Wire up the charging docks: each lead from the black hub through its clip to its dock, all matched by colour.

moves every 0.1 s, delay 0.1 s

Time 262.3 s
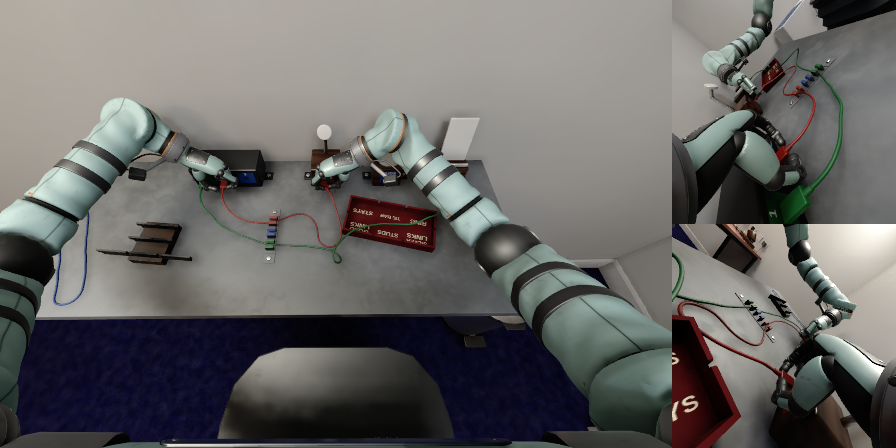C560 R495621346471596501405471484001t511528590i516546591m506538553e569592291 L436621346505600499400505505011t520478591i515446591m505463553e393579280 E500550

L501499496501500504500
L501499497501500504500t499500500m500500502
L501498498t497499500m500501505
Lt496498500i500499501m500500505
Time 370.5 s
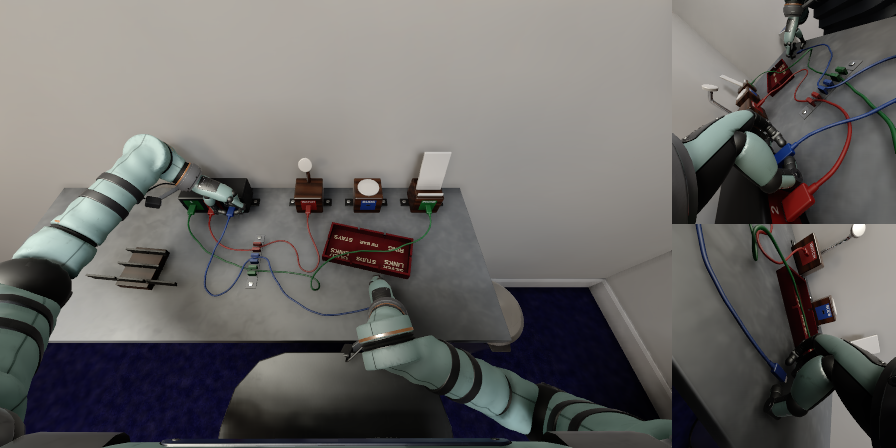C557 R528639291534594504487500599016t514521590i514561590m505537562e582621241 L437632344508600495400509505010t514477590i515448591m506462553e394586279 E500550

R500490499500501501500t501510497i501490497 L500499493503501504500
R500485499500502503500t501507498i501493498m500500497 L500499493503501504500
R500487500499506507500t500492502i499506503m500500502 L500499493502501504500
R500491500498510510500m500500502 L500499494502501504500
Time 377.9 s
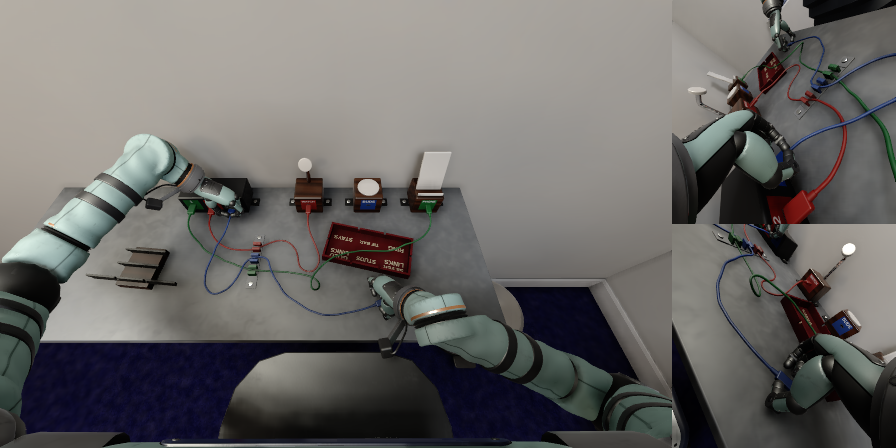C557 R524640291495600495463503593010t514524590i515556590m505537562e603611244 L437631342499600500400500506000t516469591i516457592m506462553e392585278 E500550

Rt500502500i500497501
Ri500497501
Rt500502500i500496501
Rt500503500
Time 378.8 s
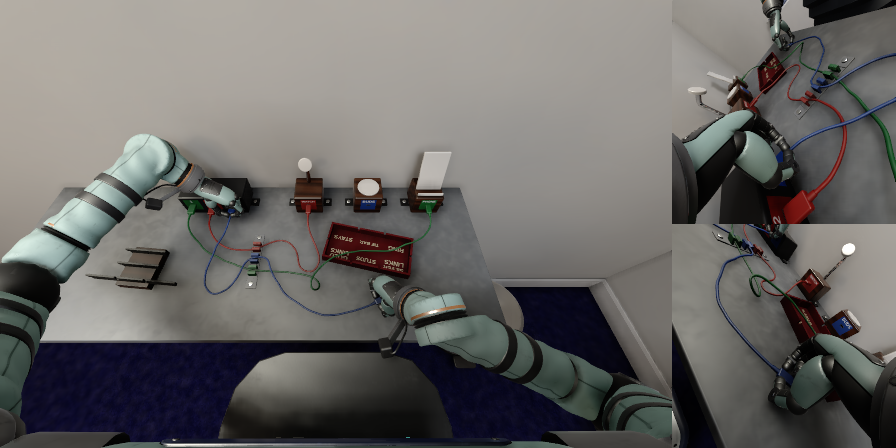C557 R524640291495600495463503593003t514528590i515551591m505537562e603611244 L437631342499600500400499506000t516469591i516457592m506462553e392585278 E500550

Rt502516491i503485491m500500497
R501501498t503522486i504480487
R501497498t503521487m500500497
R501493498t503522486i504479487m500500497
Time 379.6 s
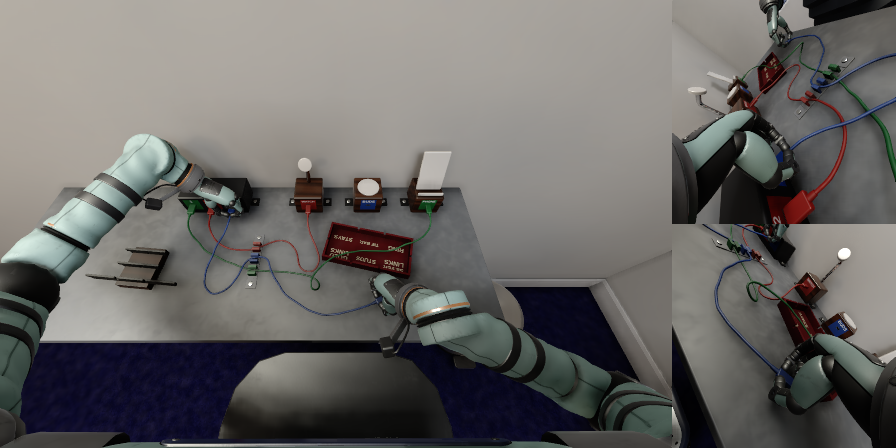C557 R524635290495600494463503593002t515529590i516550591m505537556e602612245 L437631342499600500400499506000t516469591i516457592m506462553e392585278 E500550

Rm500500498
R501499499
hold
Rm500501499
Re507492513
Re517478532
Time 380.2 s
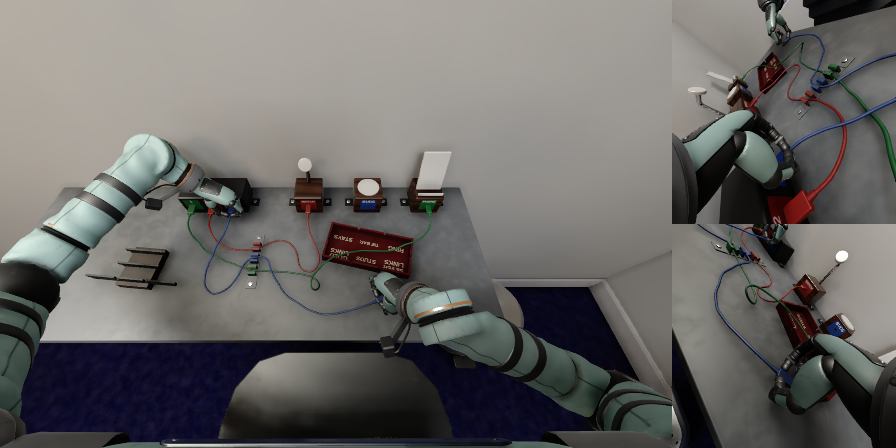C557 R524635290495600494463504593002t515529591i516550591m505537553e603610247 L437631342499600500400499506000t516469591i516457592m506462553e392585278 E500550

Re519468544 Lt500486492i503513491
Re516465546 Lt500487493i503512492
Re511463545 Lt500485491i503514489
Re506462543 Li503514490
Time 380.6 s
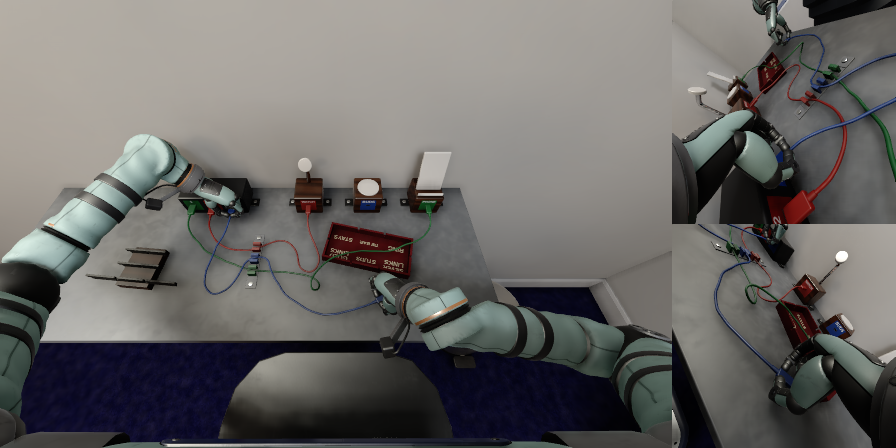C557 R524635290495600495463503593002t515529591i516550591m505538553e609596266 L437631342499600500400499506000t516469591i516457592m506462553e392585278 E500550

Re501462541 Lt500487493i503512492
Re496461540
Re492461538
Re489463534 Li503512491
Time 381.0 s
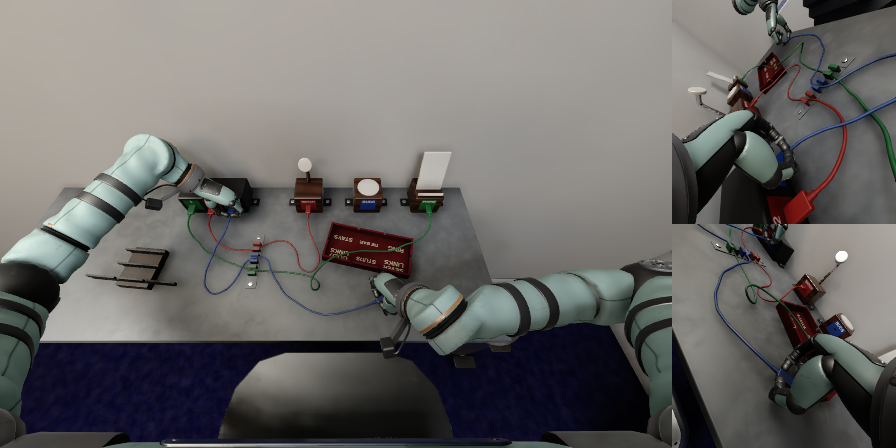C557 R524635290495600495463503593002t515529591i516550591m505538553e608580283 L437631342499600500400499506000t516469591i516457592m506462553e392585278 E500550

Re492476521 Lt500486491i503513490
Lt500487492i503512491
Lt500485491i503514489
Lt500487492i503512491
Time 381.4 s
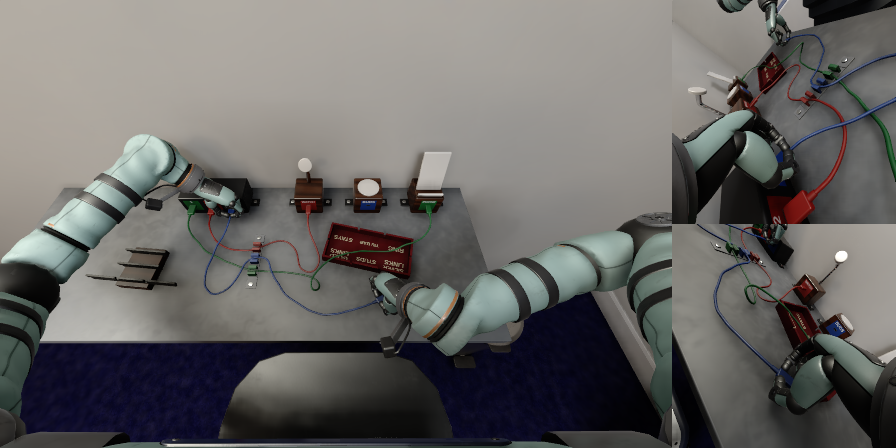C557 R524635290495600494463503593002t515529591i516550591m505538553e606574288 L437631342499600500400499506000t516469591i516457592m506462553e392585278 E500550

hold
Re502503497
Re507515486
Re510526476
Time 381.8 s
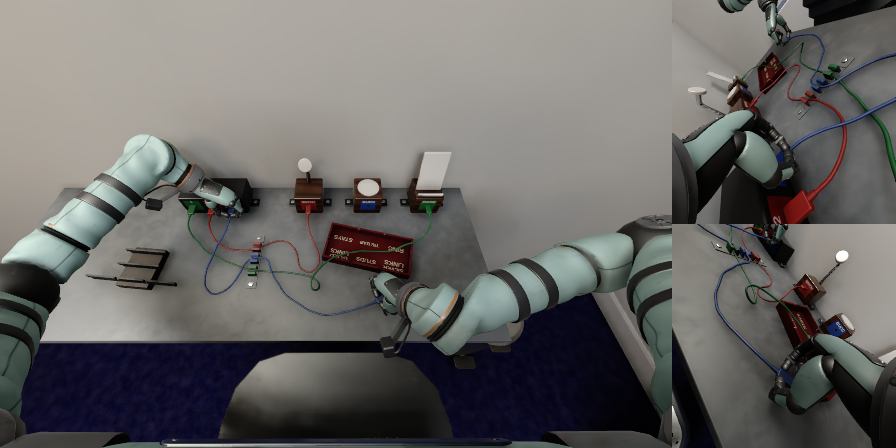C557 R524635290496600494463504593002t515529591i516550591m505538553e607577285 L437632342500600500400500506000t516469591i516457592m506462553e392585278 E500550

Re509531471
Re507531469
Re503531468
R501496500501498500500e502521477 Lt500489494i502510493
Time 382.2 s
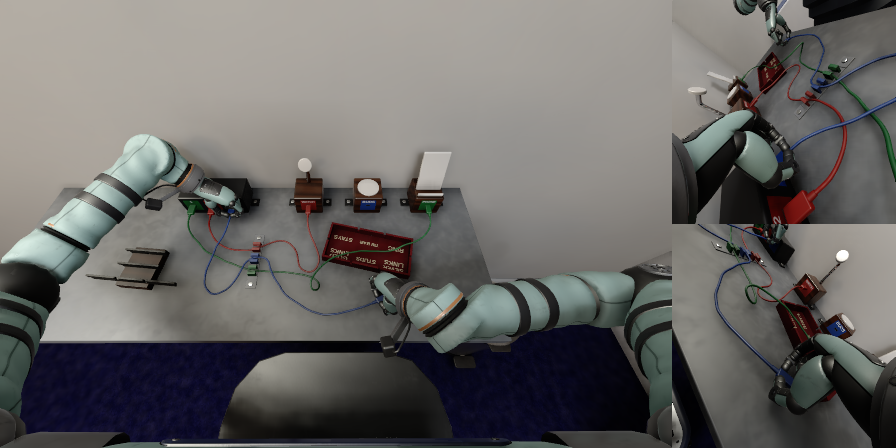C557 R524635290496600494463504593002t515529591i516550591m505538553e610590272 L437631342499600500400499506000t516469591i516457592m506462553e392585278 E500550

R503492502501496499500e503504493 L500498498t499497497i501501497m499501504
R502487504502494498500e499512485 Lt498506499i499490499m499501507
R498483504503492498500e483549449 Lt498510501i498487500m499499507
R501482505504491498500e461569425 L501498498t498510501i498487500m500500505
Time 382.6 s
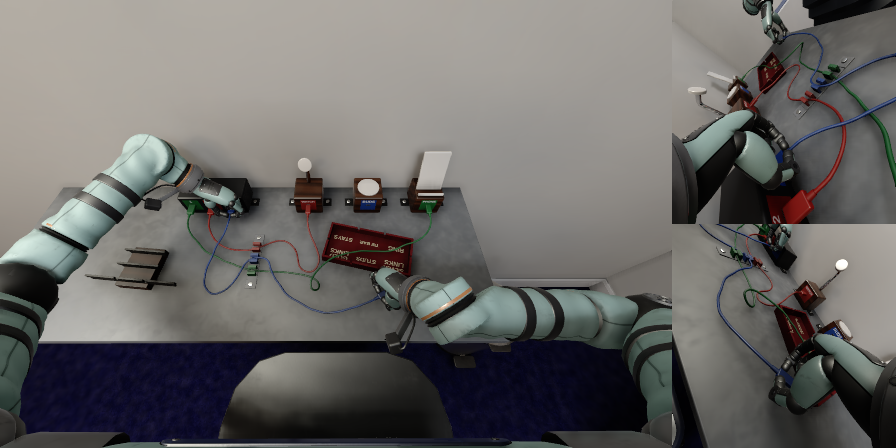C557 R524630292498600496455503589002t515529591i516550591m505538553e608601260 L437631342499600500400499506004t516473590i515449591m505463559e392585277 E500550

R508482508504492496500e440565424 Lt498509501i499494500m500501503
R510483509503492496500e418552434 L500498498t499503500m500501502
R509485510502491496500e397536449 L500494494t500500499
R506484511502490496500e424517483 L500487489500499500500t500498499
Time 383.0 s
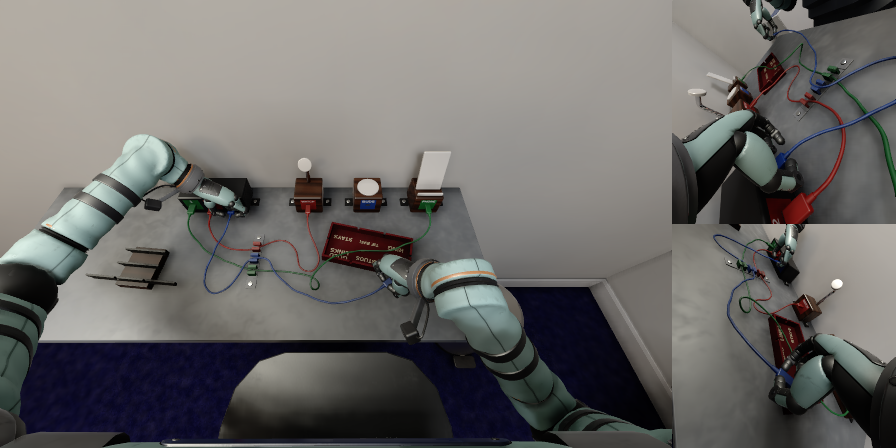C557 R528623297503600499443502582002t515529591i516550591m505538553e574624232 L437630341499600500400499506014t514480591i514443591m505464562e391585277 E500550

R502484511502490497500e480502519 L505482487502495500500
R502485511502490497500e514496533 L512480487505489500500t500499500
R504488510501492498500e519494530 L516481488507485500500
R503490507501494499500e516494523 L517483489507484500500
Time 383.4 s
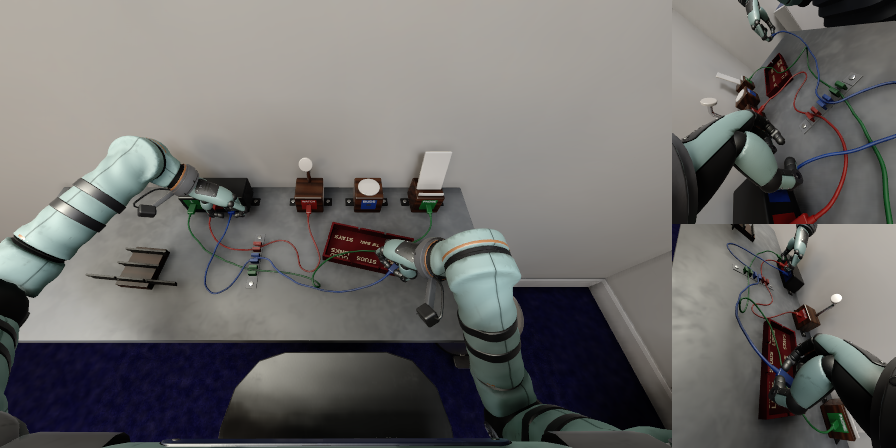C557 R530617302507600502432503573002t515529591i516550591m505538553e573623242 L441623336498600507400499491012t514478590i514443591m505464562e385584269 E500550

R500494503e509496514 L515488490506486500500
R500497501500499500500e503498506 L511491492505489500500
L506494496503494500500
hold
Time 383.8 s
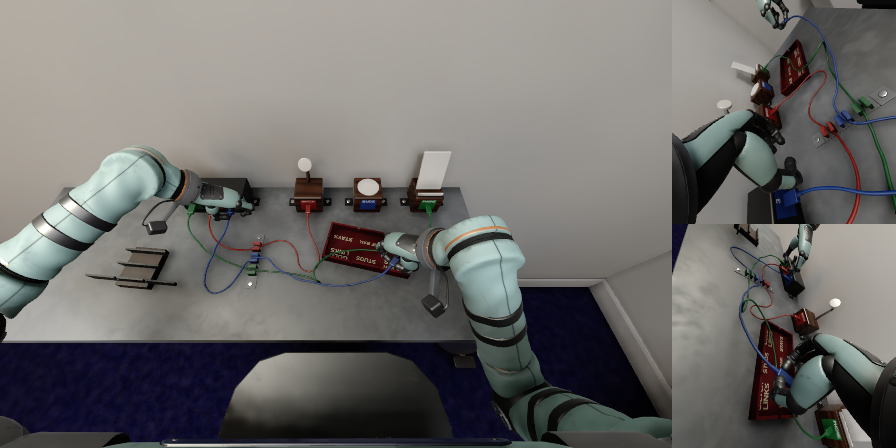C557 R530616303507600502430504571002t515529591i516550591m505538553e575622246 L446619333496599514403500475012t514478590i514443591m505464562e382584265 E500550

L501498499
hold
hold
R500498507499496500500 L506498498501498501500
R501497519498491501500 L513496497503495501500
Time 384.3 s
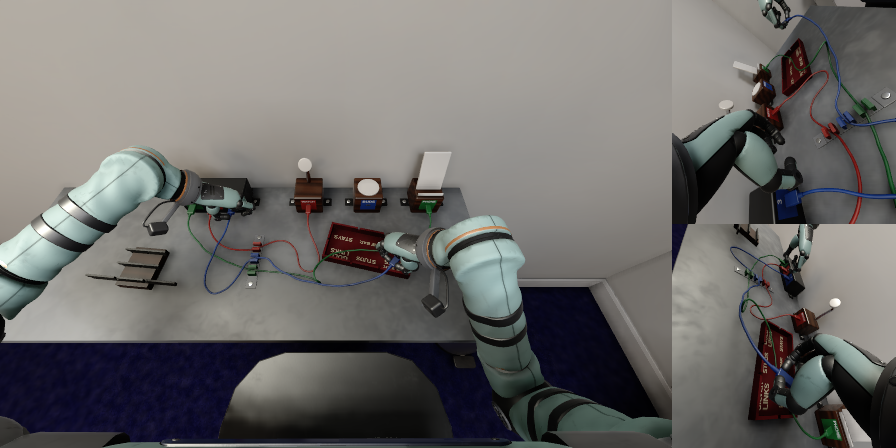C557 R530616304507600502428504569002t515529591i516550591m505538553e576622248 L447619333496599515404500474012t514478590i514443591m505464562e383584266 E500550

R502497530498485502500 L519495497504493502500e506508502
R501497537497481503500 L523494497505491502500e509510504
R499501536497480503500 L526493496506490503500e511510507
R496506532497480503500 L527493496506489503500
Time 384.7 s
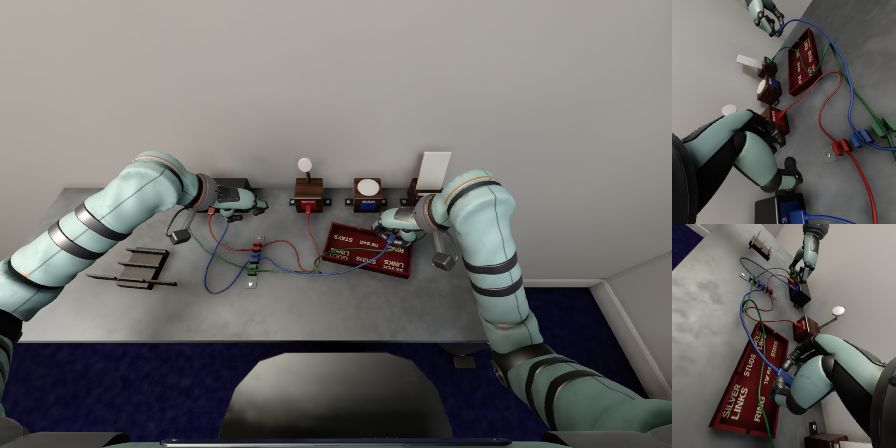C557 R529616319504600498413504548002t515529591i516550591m505538553e577616262 L456617332490597521408499461012t514478590i514443591m505464562e386588267 E500550

R492512526497480502500e487491524 L528494496506489503500
R489516522497480501500e483493521 L528497496506489503500
R488519520497480501500e485491521 L528498498506488503500
R488519519497481501500t503522484i505479483e494486524 L528500499505488503500
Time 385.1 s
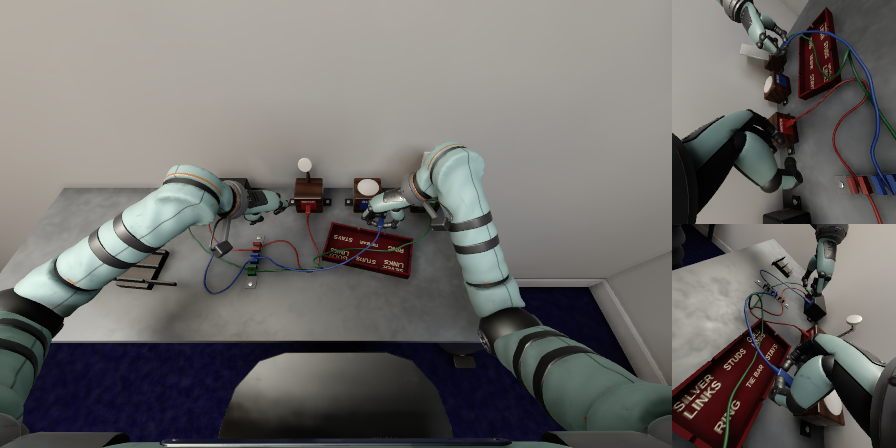C557 R525623330503600493402504519002t515529591i516550591m505538553e572612272 L468616331481594527416499446012t514478590i514443591m505464562e395594273 E500550

R491516518498485500500e495486522 L527501500505488504500
R495513517499490500500 L525502499504489504500
R498510515500495500500t502519488 L520501499503491503500
R499507514 L515500499503493502500
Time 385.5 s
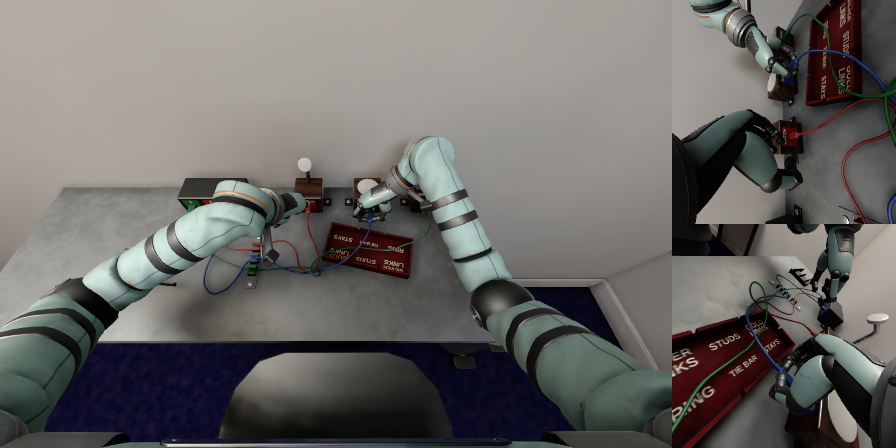C557 R522630338504599490400504502000t516532588i515550591m505538553e569607279 L478617331472591529426499432012t514478590i514443591m505464562e408600278 E500550

R499504508e499494507 L509500499502496501500
R500500502
R501498500500500500500
hold
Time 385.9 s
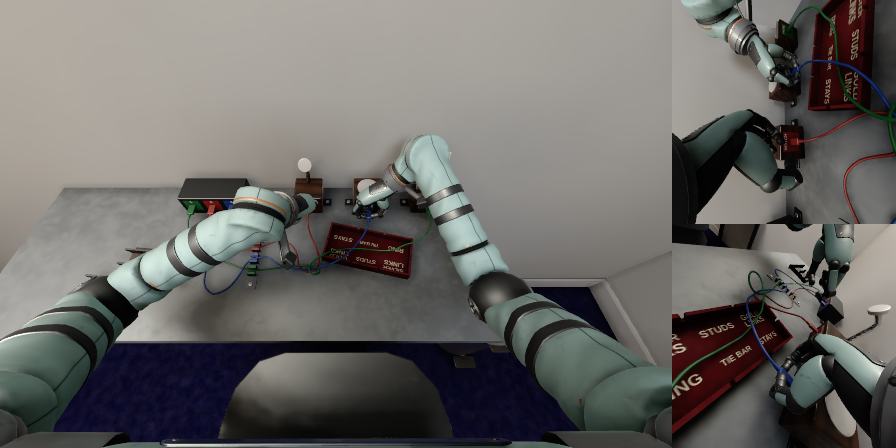C557 R522632340504599490400504502000t516532588i515550591m505538553e569606281 L480617332470591530429499430012t514478590i514443591m505464562e411601279 E500550

hold
hold
Rt501518489i505479482
hold
R500499499501500501500 L503499498501496502500
